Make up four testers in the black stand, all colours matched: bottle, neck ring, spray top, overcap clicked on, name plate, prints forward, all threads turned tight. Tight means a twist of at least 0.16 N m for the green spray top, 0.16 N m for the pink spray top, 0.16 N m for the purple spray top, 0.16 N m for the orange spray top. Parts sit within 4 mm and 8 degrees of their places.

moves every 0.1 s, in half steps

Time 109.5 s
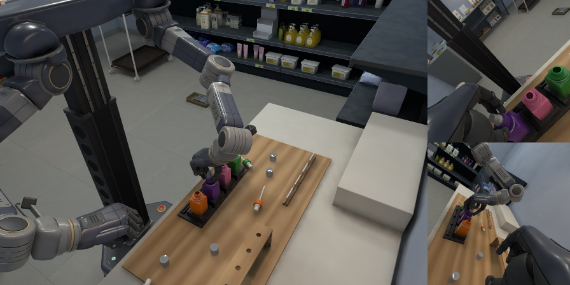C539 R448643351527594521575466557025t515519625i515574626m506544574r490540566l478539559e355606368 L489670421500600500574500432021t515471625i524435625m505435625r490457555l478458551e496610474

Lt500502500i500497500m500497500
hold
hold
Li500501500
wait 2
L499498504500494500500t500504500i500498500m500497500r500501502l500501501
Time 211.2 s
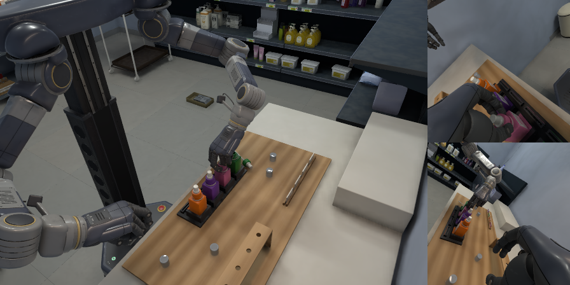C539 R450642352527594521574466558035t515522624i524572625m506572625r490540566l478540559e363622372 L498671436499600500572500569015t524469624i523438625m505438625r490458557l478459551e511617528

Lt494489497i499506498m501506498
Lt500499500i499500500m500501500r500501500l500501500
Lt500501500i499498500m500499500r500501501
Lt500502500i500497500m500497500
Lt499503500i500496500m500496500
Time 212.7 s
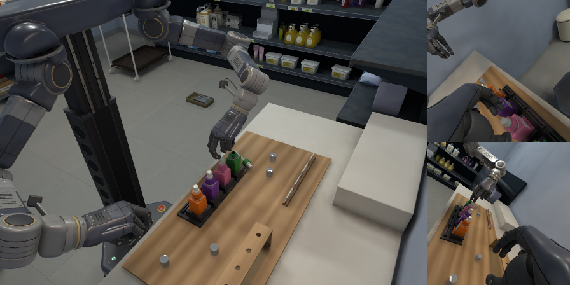C539 R450643352527594521574466558035t515522624i524572625m506572625r490540566l478540559e363622372 L500658440497600498574504567035t515479624i524428625m506428625r490460566l478461558e513612531

L546492575487514515500i500509500e483520556
L554534592486516520500t500496500i500504500m500505500e471536556
L559560597486518523500t500496500i500504500m500505500e469540542
L553576588486518523500m500505500e474538517
L543582570489516520500t500496500e483532494
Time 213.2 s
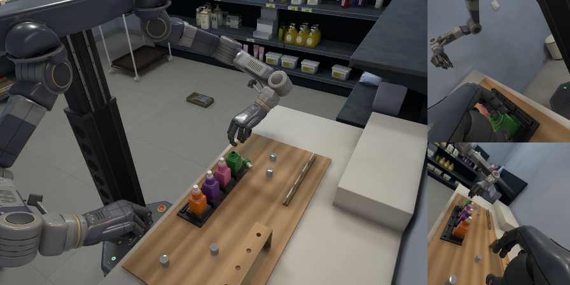C539 R450642352527594521574466558035t515522624i524572625m506572625r490540566l478540559e363622372 L513670463477596485580527553021t515472624i524437625m506436625r490460566l478461559e506621544

L529578550491512514500t500501500i500499500m500501500e493522479
L517564528496508510500t500495499i499502500m500503499
L506542514t500498500i500501500m501500500
L501520507500502500500t500496499m500502499l501500500
Lt500500501m500499500
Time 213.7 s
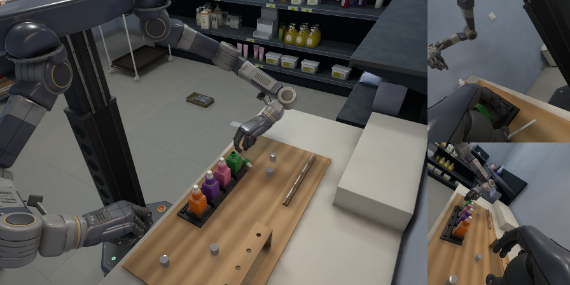C539 R450642352527594521574466558035t515522624i524572625m506572625r490540566l478540559e363622372 L516682469470594483581534547016t515469624i524438625m506438625r490460566l478461559e504625539

hold
L499498501
hold
hold
L500498500
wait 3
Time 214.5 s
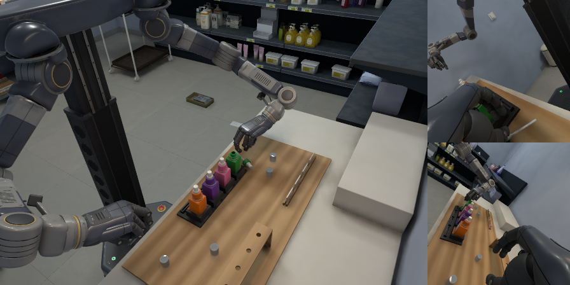C539 R450642352527594521574466558035t515522624i524572625m506572625r490540566l478540559e363622372 L517682469470594483581534547016t515469625i524438625m506438625r490460566l479461559e504625539

L499524501
L500546503499498499500
L499550504
L500542503t500495500i500503501m500503501
L499526501t500494500i500504501m500504501
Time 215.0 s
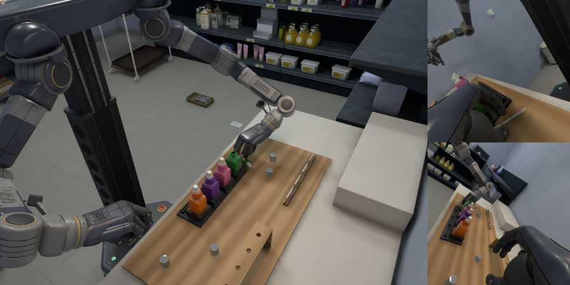C539 R450642352527594521574466558035t515522624i524572625m506572625r490540566l478540559e363622372 L517692469471594483581534548015t515469625i524438625m506438625r490460566l479461559e503628535

L499508501500500500500t500494500i500505500m500505500
Lt500495500i500507500m500506500
Lt500496500i500507500m500506500
Lt500495500i500507500m500505500
Lt500495498i499503498m500502498
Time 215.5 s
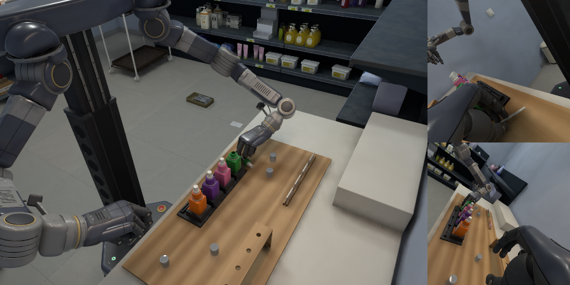C539 R450642352527594521574466558035t515522624i524572625m506572625r490540566l478540559e363622372 L517693469471594483581534548001t515462625i525446627m506445627r490460566l479461559e503628535

Lt501488495i498506497m500505496r500500498l500500498
Lt502480491i497509495m499509494r500500497
Lt502480491l500500497
L497494503t502481492i497510496r500500497
L497470503m499509496r500500497l501500498e507488513
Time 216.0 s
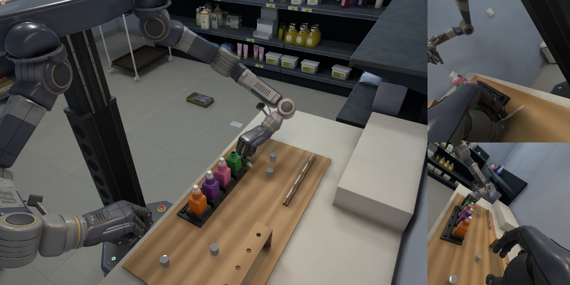C539 R450642352527594521574466558035t515522624i524572625m506572625r490540566l478540559e363622372 L517693469471594483581534548000t515459624i524446625m506445625r491460563l479460556e503628535

L501448507500496500500l501499498e507482527
L510452524500482500500r500500497l500499498e491492551
L518472544500464500500e470508572
L526498564499446501500r499499497l500500498e446522587
L531518574499438501500e429528584
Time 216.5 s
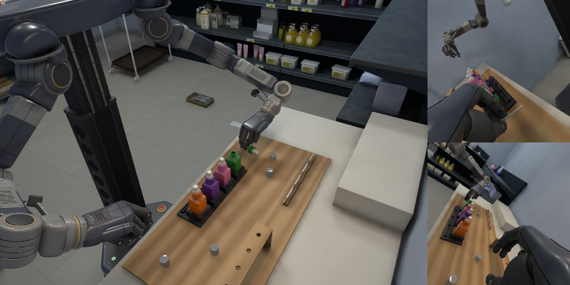C539 R450642352527594521574466558035t515522624i524572625m506572625r490540566l478540559e363622372 L521685477476594476566534567000t515459624i523446626m506445625r490460559l479459553e496629552

L525524560500452500500l500499498
L515524535500472500500
L506522514500486500500r500499499
L500518503
L500516500
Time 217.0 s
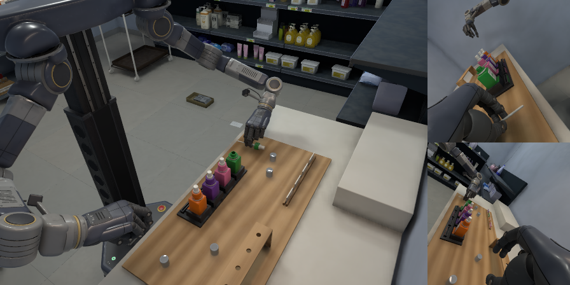C539 R450642352527594521574466558035t515522624i524572625m506572625r490540566l478540559e364622372 L525691486483594470546534582000t515459624i523446626m506445625r490459557l478459552e486633559

L499514501r500499499l500500499
L497508503
hold
hold
hold
Lt501491497i499506498m500505498
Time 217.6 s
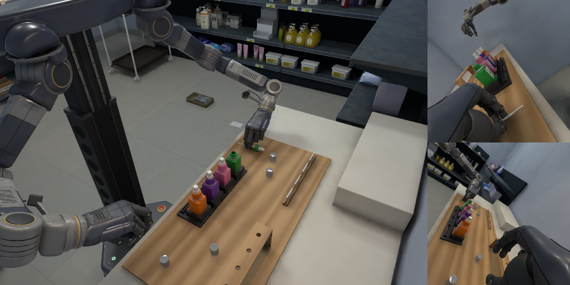C539 R450642352527594521574466558035t515522624i524572625m506572625r490540566l478540559e364622372 L525693486483594470546534582000t515459624i523446626m506445625r490458556l478459551e486634558

Lt500501500i500501500m500501500
Lt500501500i500499500m500499500
Lt500502500i500497500m500497500
Lt500502500i500496500m500496500
Lt500506500i500492500m500493500r500501502l500501501
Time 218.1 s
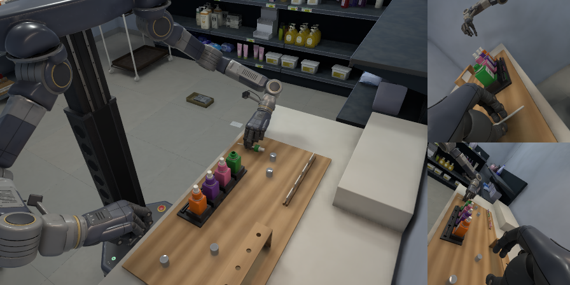C539 R450642352527594521574466558035t515522624i524572625m506572625r490540566l478540559e364622372 L525693486483594470546534582006t515463624i523442626m506442625r490458556l478459551e486634558

Li500494500m500495500r500502506l501502505
Lt500506500r500500505l500501504
Lt501505501r500501503l500501503
Lt501505501r500500502l501501504
L500488500t501505501r500500502l501501504
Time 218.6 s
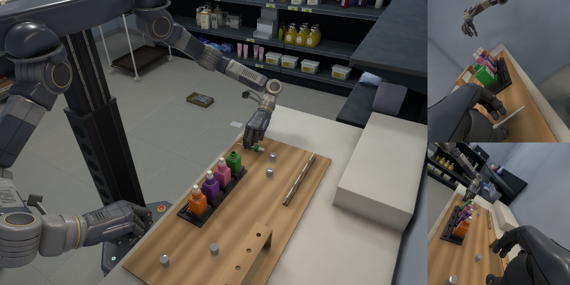C539 R450642352527594521574466558035t515522624i524572625m506572625r490540566l478540559e364622372 L525693486483594470546534582016t515468624i523437626m506437625r490459562l479461557e486634558

L500466500503500500500t501505501r500500502
L509452494514504503500t500501500r500500502
L521452485532508507500t500499500r500500502l500500501e569444476
L531460472548508512500t499506500i500492500m501491500r500500502e594428447
L537468466556506515500t499510500i500488500m501488500e595426414
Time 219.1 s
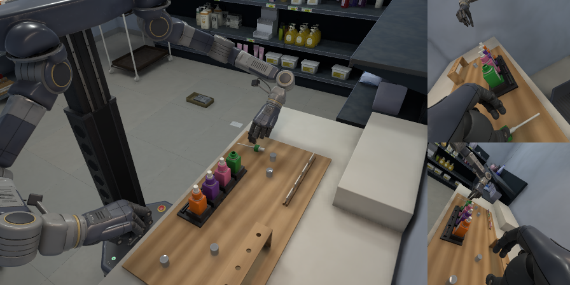C539 R450642352527594521574466558035t515522624i524572625m506572625r490540566l478540559e364622372 L530682483475597499549514586026t515474625i524433626m506433625r490459565l479461559e499623554

L528482472548504512500
L514500486527502504500m500495500
L504508499511500500500
L499504504
hold
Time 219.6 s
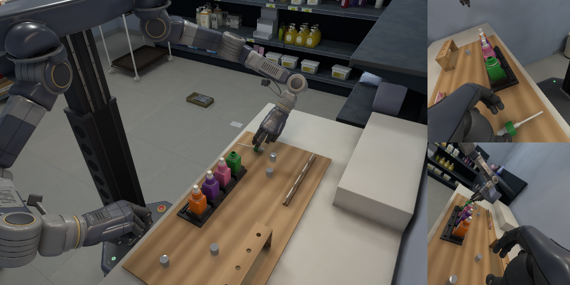C539 R450642352527594521574466558035t515522624i524572625m506572625r490540566l478540559e363622372 L533682480471594517549499587040t514481625i524425626m506425625r490459565l479461560e509616541

hold
hold
hold
L496524504499496501500
L494546508499492501500
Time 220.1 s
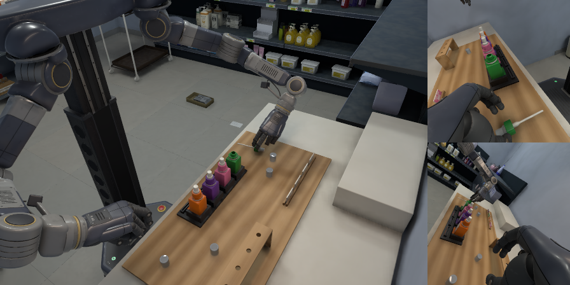C539 R450642352527594521574466558035t515522624i524572625m506572625r490540566l478540559e363622372 L533686481470594516547500588040t514481625i524425626m506425625r490459565l479461560e508617541

L493550510499492501500
L494544508t501494500i500506500m500504500
L496526504500500500500t501493500i500507500m500505500
Li500507500m500505500
Lt500495500i500507500m500505500
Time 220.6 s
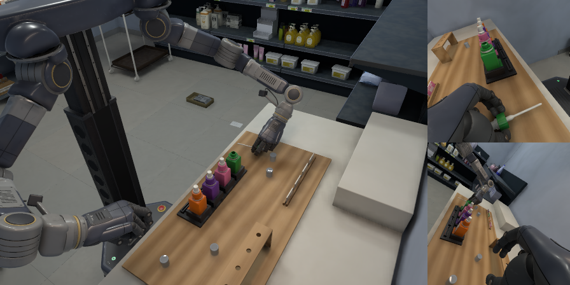C539 R450642352527594521574466558035t515522624i524572625m506572625r490540566l478540559e363622372 L532693482469594515545501589028t515474625i524432626m506430625r490459565l479461560e506622540

Lt500496500i500507500m500505500
Lt500496500i500507499m500505500
Lt500501500i500502499m500505500
Lt500497499i500504499m500501500
Lt501490498i499506499m500502499l500500499
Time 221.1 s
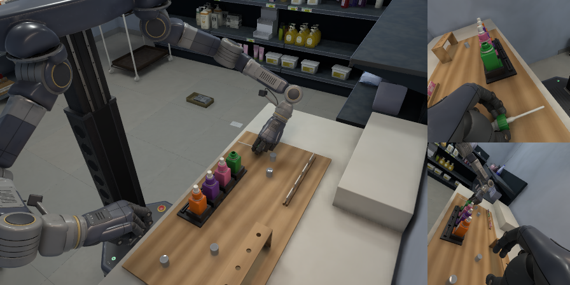C539 R450642352527594521574466558035t515522624i524572625m506572625r490540566l478540559e363622372 L532693482469594515545501589024t515474625i524436626m506435626r490459565l479461560e506622540

Lt502482496i499509498m500504498r500500497l501500497
L499494501t502479494i498511497m499508497
L501470499t502481494r500500497l501499497e508482506
L503444494499502496500t503484495r500500497l501499497
L493434487492508483500t503487497i498511497m500506498
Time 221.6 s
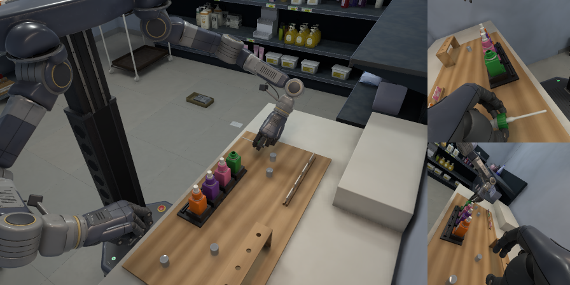C539 R450642352527594521574466558035t515522624i524572625m506572625r490540566l478540559e363622372 L533685480472595515547500588020t514471624i524436626m506436625r490459561l479460555e507618542

L480434480483514472500r500500497l500500498
L465438473473518462500r500500497l500500498e476494563
L455444469465524453500t503485496l500500498e466502568
L451446467459528447500t504483495i498511496r500499498l500499498
L448446464455528449500t504481494i498512496m500506497
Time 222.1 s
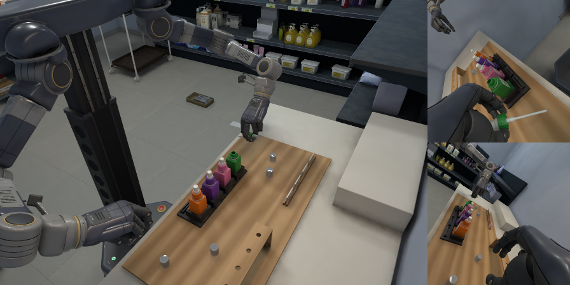C539 R450642352527594521574466558035t515522624i524572625m506572625r490540566l478540559e363622372 L525671472511599491562500578020t514472625i524437626m506437625r490459558l479460552e499618560

L449446463451528450500r499499499
L451448464448528453500i497513496r499499499l500499499e432546536
L452448463445528456500e426552525
L454450464444528460500e419562509
L456454464444528463500e415566494
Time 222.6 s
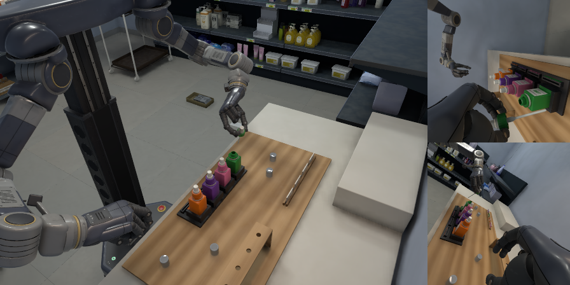C539 R450642352527594521574466558035t515522624i524572625m506572625r490540566l478540559e364622372 L513654458543564436582501557020t514471624i524436626m506437625r490458557l478459551e478632568

L461458466444528466500e421562480
L470472473455522474500
L482492484472514486500t504483495i498513496m500505498r500499499
L492500494486506494500t503487497i498511497m500503499
hold
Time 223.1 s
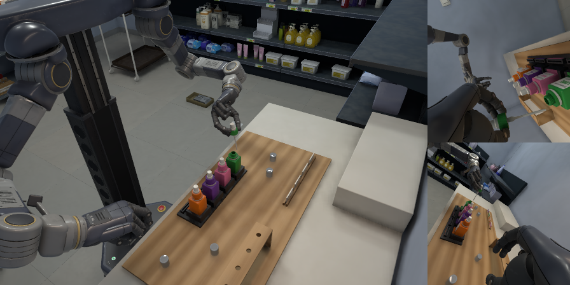C539 R450642352527594521574466558035t515522624i524572625m506572625r490540566l478540559e364622372 L507648451542534416589501545020t515472624i524436626m506437625r490457556l478459551e463644562

hold
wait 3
L497500503
hold
hold
L500502503496500513500
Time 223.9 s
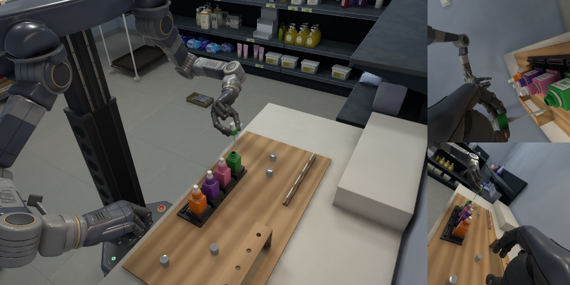C539 R450642352527594521574466558035t515522624i524572625m506572625r490540566l478540559e364622372 L507648452541535416589502545020t515472625i524436626m506437625r490457556l478459551e463644562

L500508503493500524500
L500530503496500518500
L499552504499500507500e483512491
L497564503e482512490
L499564501e482512487
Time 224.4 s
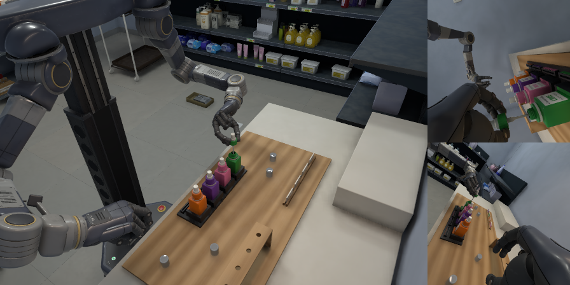C539 R450642352527594521574466558035t515522624i524572625m506572625r490540566l478540559e364622372 L507660452537536415589514544020t515472625i524436626m506437625r490457556l478459551e459647559

L500552503e487510487
L499540504e493506490
L497532503e496506493
L500524503e497504494
L500512503
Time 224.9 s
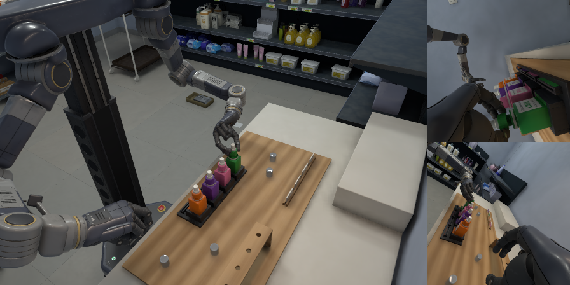C539 R450642352527594521574466558035t515522624i524572625m506572625r490540566l478540559e364622372 L507670452537536415589513544020t515472625i524436626m506437625r490457556l478459551e456649557

hold
L499500501
hold
Lt502489497i499509497m501502499
Lt501496499i500503499m500501500
Lt500501500i500499500m500499500
Lt500502500i499498500m500498500
Lt500503500i499497500m500496500
Lt500504500i499496500m500495500
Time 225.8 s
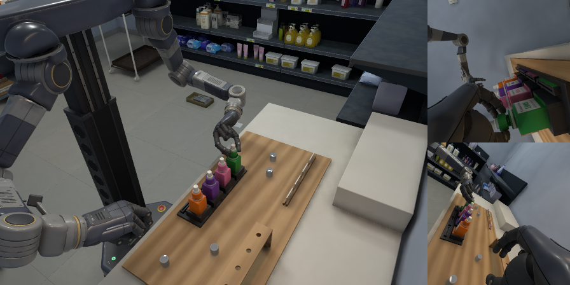C539 R450642352527594521574466558035t515522624i524572625m506572625r490540566l478540559e364622372 L507670452537536415589513544026t514475625i524434626m506434625r490457556l478459551e456649556

Lt501506500i500491499m500491500r500502504l500500503
Lt501503500i500494499m500495500r500501504l500501503
Lr500502507l501502506
Ll500501503
L499498501501498501500i500501500r500500504
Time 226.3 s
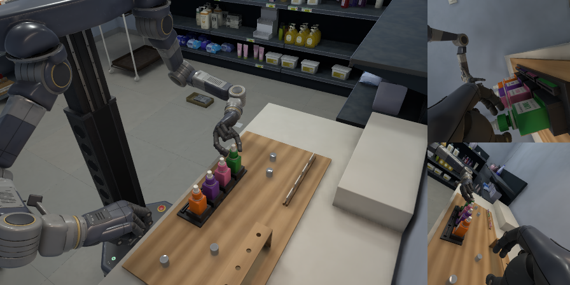C539 R450642352527594521574466558035t515522624i524572625m506572625r490540566l478540559e364622372 L507670452537537415588513545037t515479625i524427625m506428625r490460563l478460556e456649557

L499498501510492504500r500500502l500500502
L497496500523482509500r500500502
L496494499534474514500e531470537
L496492496539468520500r500500501l500500502
L496492493538464524500r500500501e549476510
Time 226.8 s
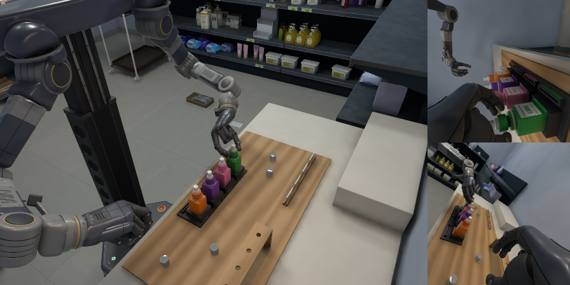C539 R450642352527594521574466558035t515522624i524572625m506572625r490540566l478540559e364622372 L507670451547563438575509566036t515479625i524428625m506428625r490460566l478460559e463644563

L499490493537462529500l501500501e526508475
L500492494537460534500e524522454
L503494494536456540500
L506494494534452543500
L506496494529450547500l500501500
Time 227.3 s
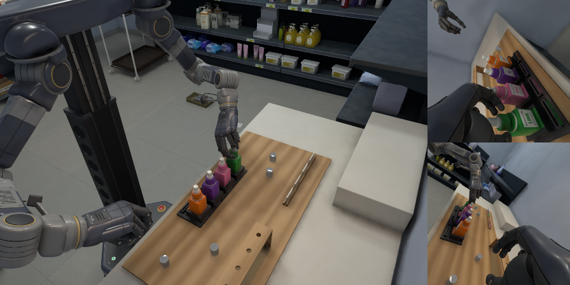C539 R450642352527594521574466558035t515522624i524572625m506572625r490540566l478540559e364622372 L507670451533592481539505592036t515479625i524428625m506428625r490460566l479460559e474646552

L507498496527452550500
L509496497521452552500
L507496499514458545500t500494500i500507500m501506501
L501498501507478524500i500510500m501510501
L499500504501494507500t500494500i500505500m500506500
